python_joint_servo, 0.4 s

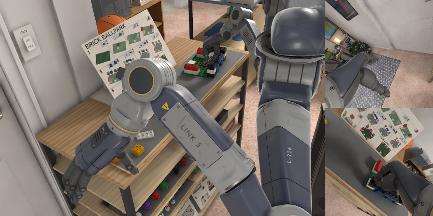R joints 85 5 -25 112 30 -90 -43, 322 -445 90, 0 -1 -100, 99 -17 1, 0, tips 14 45 124, 23 49 124, 6 51 125, -10 40 61, -21 40 55. L joints 85 71 -61 119 52 -102 49, 401 413 296, 0 0 -100, -82 -57 0, 96, tips 15 12 123, 21 -106 124, 4 -106 125, -13 -107 122, -28 -104 102. Torso joints 687. Base. Camera 144 747 755, 27 -75 -60, -96 -28 -9
right.servo_j([1.482, 0.096, -0.433, 1.953, 0.522, -1.577, -0.747])
right.gripper.move(0.000)
right.move_thumb(0.014, 0.045, 0.124)
right.move_index(0.023, 0.049, 0.124)
right.move_middle(0.006, 0.051, 0.125)
right.move_ring(-0.010, 0.040, 0.061)
right.move_little(-0.021, 0.040, 0.055)
left.servo_j([1.488, 1.237, -1.070, 2.078, 0.916, -1.776, 0.849])
left.gripper.move(0.096)
left.move_thumb(0.015, 0.012, 0.123)
left.move_index(0.021, -0.106, 0.124)
left.move_middle(0.004, -0.106, 0.125)
left.move_ring(-0.013, -0.107, 0.122)
left.move_little(-0.028, -0.104, 0.102)
torso.move(0.687)
base.move(0.000, 0.000, 0.000)

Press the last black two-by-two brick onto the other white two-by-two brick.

right.servo_j([1.483, 0.080, -0.432, 1.927, 0.511, -1.555, -0.768])
right.move_thumb(0.019, 0.077, 0.104)
right.move_index(0.019, 0.036, 0.117)
right.move_middle(0.005, 0.037, 0.115)
right.move_ring(-0.010, 0.042, 0.058)
right.move_little(-0.021, 0.040, 0.053)
left.servo_j([1.480, 1.242, -1.068, 2.077, 0.918, -1.782, 0.855])
torso.move(0.686)
